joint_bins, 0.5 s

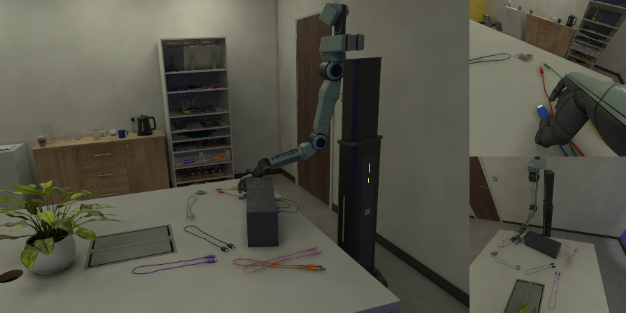R joints -62 6 71 -39 -53 99, 408 427 772, 7 35 -93, 98 -22 0, 28, tips 22 24 129, 22 89 130, 8 52 90, -13 49 80. Torso joints 781. Base. Camera -1241 1668 1574, 78 -57 -26, -60 -80 -5

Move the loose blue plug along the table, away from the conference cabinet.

127 137 104 120 139 142 61 128 128 128 128 128 128 128 128 128 128 128 128 128 128 128 128
